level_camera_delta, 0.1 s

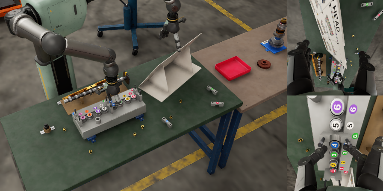R -169 1315 1236, -2 100 0, -62 -1 78, 42, tips 0 -31 145, 23 101 131, 0 29 147, -23 102 129. L 153 1117 1508, 0 100 -1, 53 -1 -85, 126, tips 0 76 145, 23 -74 147, 0 -74 147, -23 -74 147. Base. Camera 1438, 0 72 70, 100 0 0

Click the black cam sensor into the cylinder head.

R482453500500505500494t500506499i500501499m500492498r500500500 L500500500 B500500500
